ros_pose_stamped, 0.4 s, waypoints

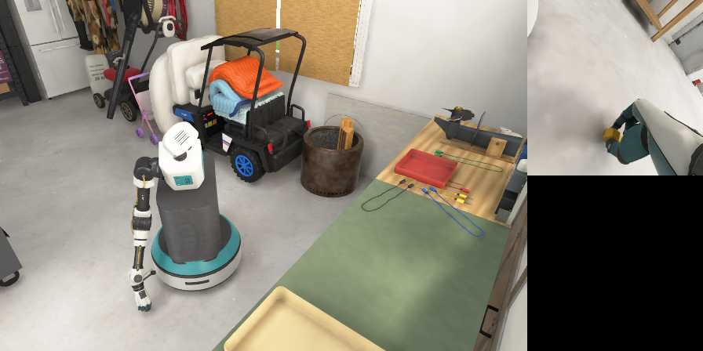R 342 -301 24, -3 -18 -98, 84 52 -12, 4, tips 15 32 124, 16 58 125, 7 44 68, -10 40 59, -21 39 54. Base. Camera 1693 178 1784, -82 12 -55, 15 99 0
pose: {position: {x: 0.3415, y: -0.3008, z: 0.0239}, orientation: {x: 0.481, y: 0.872, z: -0.085, w: 0.029}}
gripper: {position: 0.0043}
thumb: {thumb_x: 0.0146, thumb_y: 0.0318, thumb_z: 0.1236}
index: {index_x: 0.0162, index_y: 0.0583, index_z: 0.1246}
middle: {middle_x: 0.0065, middle_y: 0.0439, middle_z: 0.0676}
ring: {ring_x: -0.0096, ring_y: 0.0397, ring_z: 0.0594}
little: {little_x: -0.0209, little_y: 0.0394, little_z: 0.0537}
base: {forward: 0.0000, left: 0.0000, turn_left: 0.000}

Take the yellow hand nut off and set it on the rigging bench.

pose: {position: {x: 0.3418, y: -0.3009, z: 0.0342}, orientation: {x: 0.480, y: 0.873, z: -0.083, w: 0.025}}
gripper: {position: 0.0000}
thumb: {thumb_x: 0.0159, thumb_y: 0.0441, thumb_z: 0.1198}
index: {index_x: 0.0178, index_y: 0.0474, index_z: 0.1208}
middle: {middle_x: 0.0065, middle_y: 0.0439, middle_z: 0.0643}
ring: {ring_x: -0.0101, ring_y: 0.0412, ring_z: 0.0567}
little: {little_x: -0.0210, little_y: 0.0410, little_z: 0.0516}
base: {forward: 0.0004, left: -0.0001, turn_left: 0.000}
